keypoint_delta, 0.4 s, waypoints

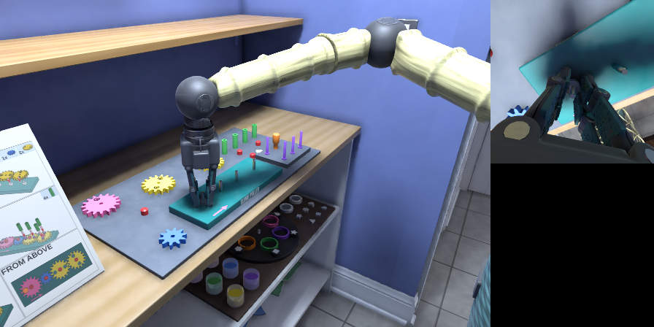R -96 440 704, 0 100 0, 99 0 16, 17. Base. Camera 491, 0 45 89, 100 0 0

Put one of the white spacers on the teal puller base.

R500499500477500496522500503 B500500500
